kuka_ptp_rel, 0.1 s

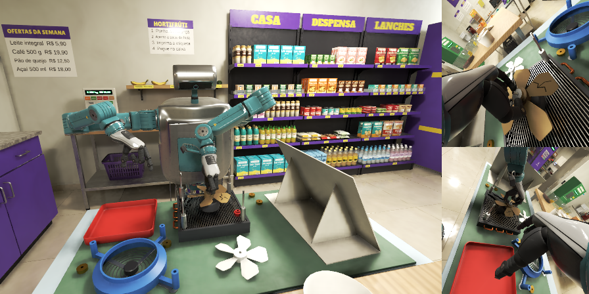R joints 106 73 -77 117 108 -68 -16, 459 -253 996, -1 0 -100, 50 87 0, 72, tips 15 -12 123, 15 106 123, 6 43 75. L joints 125 7 -117 104 70 -72 112, 526 4 898, 0 0 -100, -99 -17 0, 10, tips 17 -29 106, 19 -64 108, 6 -44 68. Torso joints 210. Base. Camera 1264 -113 1291, -94 20 -28, 21 98 -1

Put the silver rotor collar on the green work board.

R: GRIP(71.5)
L: GRIP(0.0)
L: SET_middle({middle_x 0.0, middle_y 0.0, middle_z -1.5})
